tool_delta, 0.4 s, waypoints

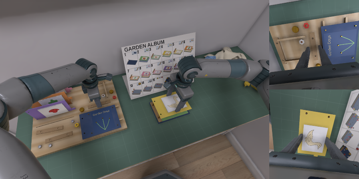R 212 656 381, 0 100 0, -32 0 95, 89. L -188 678 390, 0 100 0, 33 0 -95, 34. Base. Camera 1522, 1 82 57, 100 -1 0

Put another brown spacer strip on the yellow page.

R504501509500500500481 L500500514500500500500 B500500500
